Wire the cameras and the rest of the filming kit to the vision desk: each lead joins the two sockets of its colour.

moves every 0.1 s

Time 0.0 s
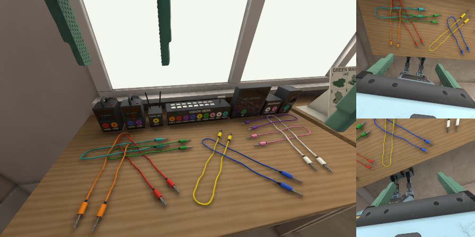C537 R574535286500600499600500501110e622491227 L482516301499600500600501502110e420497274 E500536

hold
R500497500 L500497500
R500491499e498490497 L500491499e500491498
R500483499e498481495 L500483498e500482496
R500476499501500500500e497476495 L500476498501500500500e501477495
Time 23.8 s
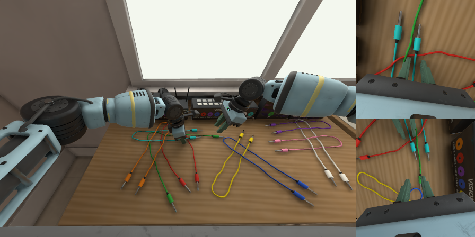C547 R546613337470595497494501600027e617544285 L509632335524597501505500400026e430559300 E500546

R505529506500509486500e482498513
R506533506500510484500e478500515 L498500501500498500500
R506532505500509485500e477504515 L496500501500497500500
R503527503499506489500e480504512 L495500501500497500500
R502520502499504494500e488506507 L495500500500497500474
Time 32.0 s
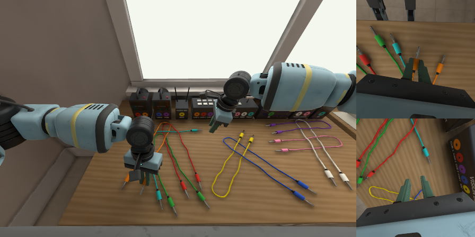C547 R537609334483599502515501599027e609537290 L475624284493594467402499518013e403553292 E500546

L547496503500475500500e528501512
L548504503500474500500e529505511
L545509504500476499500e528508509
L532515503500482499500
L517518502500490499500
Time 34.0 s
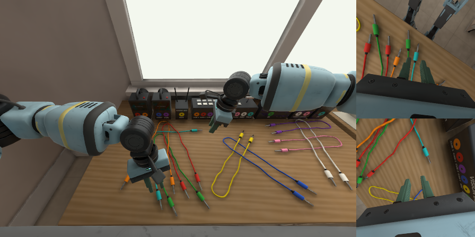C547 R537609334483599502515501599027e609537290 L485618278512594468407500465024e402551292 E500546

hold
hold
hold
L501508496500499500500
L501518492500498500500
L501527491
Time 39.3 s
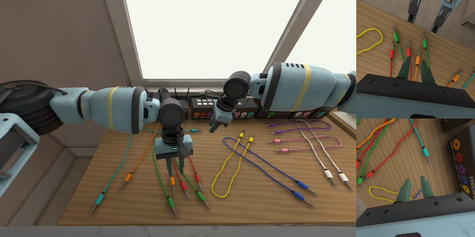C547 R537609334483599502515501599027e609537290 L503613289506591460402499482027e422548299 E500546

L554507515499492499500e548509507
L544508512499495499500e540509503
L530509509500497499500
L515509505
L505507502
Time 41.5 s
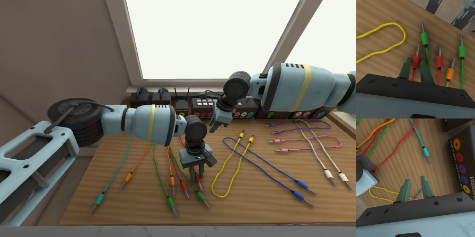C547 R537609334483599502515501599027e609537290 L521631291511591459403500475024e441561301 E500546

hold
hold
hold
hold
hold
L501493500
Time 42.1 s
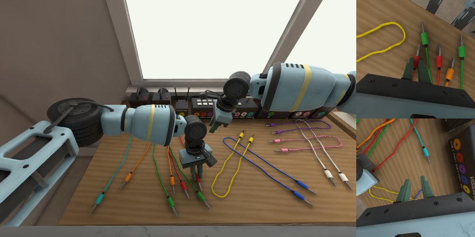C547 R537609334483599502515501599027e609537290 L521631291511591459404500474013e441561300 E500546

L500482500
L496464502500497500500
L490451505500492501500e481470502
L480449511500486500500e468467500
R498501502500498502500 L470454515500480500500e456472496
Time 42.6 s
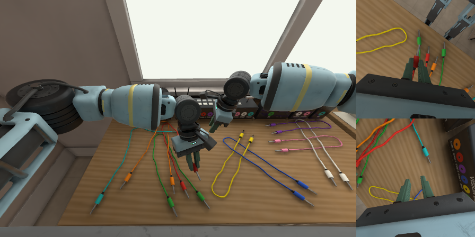C547 R537608334483598502515501599027e609537290 L515610294517591462409500459013e433549301 E500546

R490505510501492510500 L462459518499478500500e449476491
R482511520502486517500 L459464520499477500500e447478486
R476516529502486518500 L457470523500477500500e448482482
R473520532501489514500 L454474525500478500500e450486479
R480517522500494507500 L451478526499478500500e454489477
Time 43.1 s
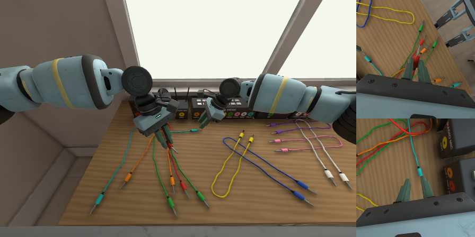C547 R526616346458591497494501600027e604549293 L491592305532591473434500425013e405538292 E500546

R490511510 L451480525499478500500
R498504503 L452480525500478501500
R500502500 L454482524500480501500
L461486521500486500500e476494480
L471490516500492500500e486496487
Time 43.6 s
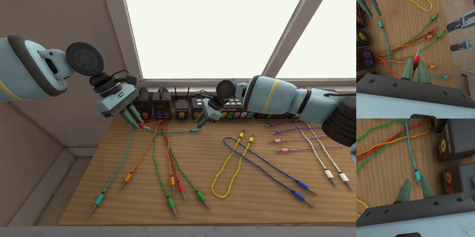C547 R525618348458591497494501600027e601552295 L469584317539591484462500408013e386535280 E500546

L483493510e492497493
L491498505e497500497
L497499502
hold
hold
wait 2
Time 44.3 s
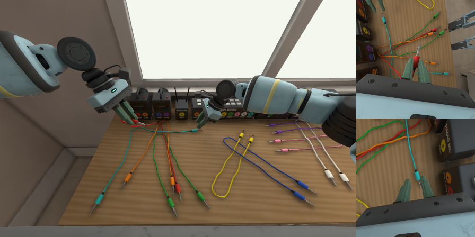C547 R525618348458591497494501600027e601552295 L464582320539591485464500407013e384535278 E500546

R496509498500498499500
R491518497500495497500
R491527499500495496500
R493529502501496497500
R497523504
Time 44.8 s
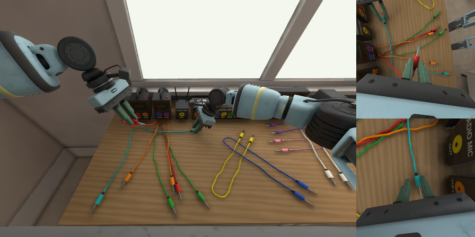C547 R521629347463593494487501599027e595557297 L464582320539591485464500407013e384535278 E500546

R499512504e492504503
R500505503500500500500
R500502501
hold
R500501500500500500473
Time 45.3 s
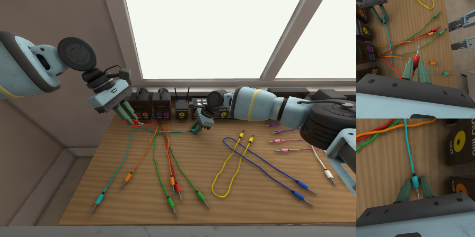C547 R521632348463593494487501599027e593558298 L464582320539591485464500407013e384535278 E500546

hold
hold
hold
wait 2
R500493498
R499485494500501500500
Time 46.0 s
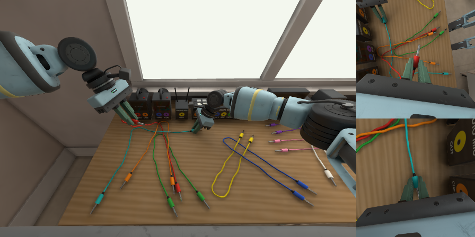C547 R521631348463593494487501599013e594558297 L464582320539591485464500407013e384535278 E500546

R497476483500504500500
R494473470500508500500
R492479460500515500500e524475490
R490489454499520499500e517476492
R487496452499522499500e511481494
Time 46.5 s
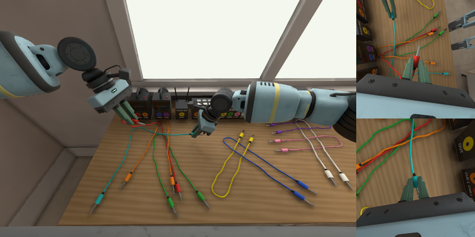C547 R519620334463593501504500600013e603547294 L464582320539591485464500407013e384535278 E500546

R484497453499522500500e504484497
R480499454499522500500e495497502
R477500456498522499500e490515506
R473501457499523499500e479520511
R470501458499524500500e468515514
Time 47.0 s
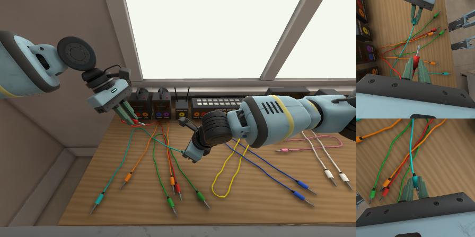C547 R509619309468594515543501590013e600548295 L464582320539591485464500407013e384535278 E500546

R466501460499524500500
R463502462500524500500
R460505466500524500500 L498502502500496500500
R457505469499524500500 L497505504500491500500
R456508472499524500500e429517501 L495510508500483500500
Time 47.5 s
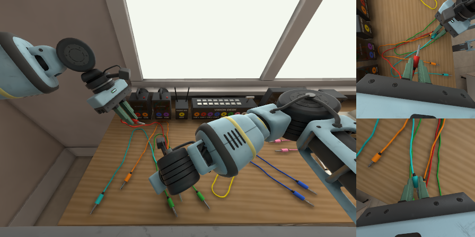C547 R487621287479594527580501560013e569556302 L464583320540591487470500405013e383535277 E500546

R457513474499523500500e433518495 L492516513500475500500
R467519481500517500500e449519492 L489519516501471500500
R482522490500509500500e473516493 L489520516501470500500
R494518497500504500500 L490519517500469499500
R499511499 L491519517500469499500
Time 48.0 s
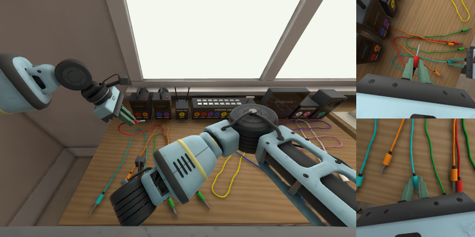C547 R473630279487594531593500537013e547564299 L458592328541591509522500402013e378537272 E500546

R500506500 L490520516500469500500
R500502500500500500511 L489519516500469500500e499500499
L489519517500469500500e501499501
L490519517500470500500e505499505
R500495501 L491519517500469500500
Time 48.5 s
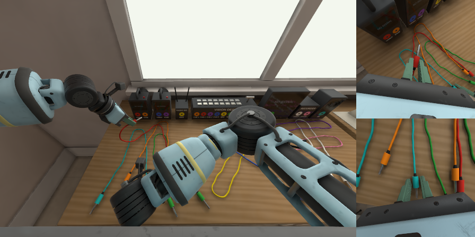C547 R473631279487594532593500536024e547565299 L453603337530591530571500430013e378538272 E500546

R500486501 L491520517500469500500
R512474506500501500500 L491521517500469500500
R528465513 L492520518500469500500
R543466519500503500503 L494520518500470499500
R552473521501504501500e556479505 L496519518500471499500e519506517
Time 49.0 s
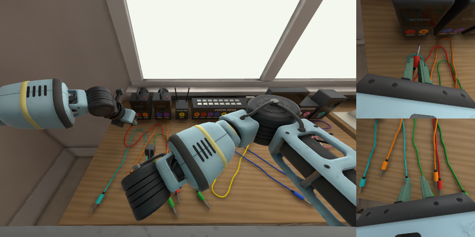C547 R484618284488594532594501534024e559558302 L448614347509591541598500479013e384542279 E500546

R556480523501505500500e563481501 L497516516500478500500
R556483524501505500500e563485494 L499512512500487500500
R556485527501505500500e567487488 L499509507500494500500
R556486530501505500500e566487481 L500504504
R557489532501505500500e564490475 L500502502
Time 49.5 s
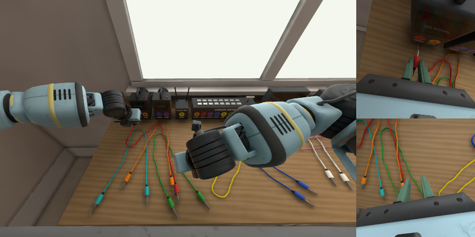C547 R514608298490593535597501526027e594549297 L447620352499591542600500502013e390544284 E500546

R557491532501505500500e561492470
R557494529501505500500e555496466
R556493525502505500500e549497463
R557495519502505500500e547499459
R557495514501505500500e542499457
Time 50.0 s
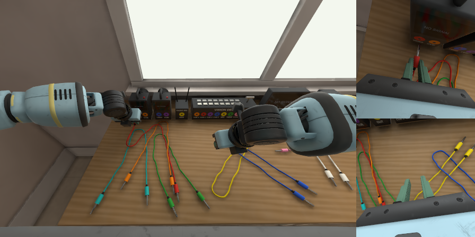C547 R544604313493592538599501517027e624547279 L447620353499590543600500501013e390544284 E500546

R557495512501505500500e538500455
R556495512501505500500e533501455
R556495514502505500500e528501456
R557495515502505499500
R557496517501505499500
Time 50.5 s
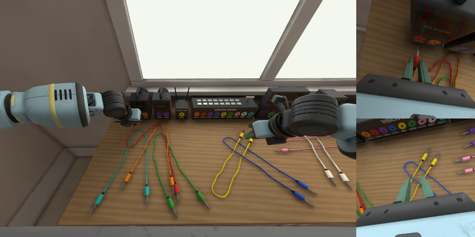C547 R572602320496591540600501509027e641547255 L447620352499591542600500501013e390544284 E500546

R556496519501505500500
R548500515501504500500
R537504510
R521506505500501500500
R508506501
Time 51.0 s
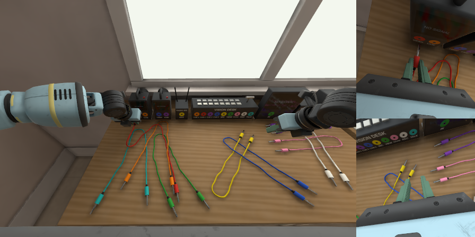C547 R597602328498591542600501503027e646549244 L447620352499591543600500501013e390544284 E500546

R501504499
R500502499
hold
hold
hold
L499501504
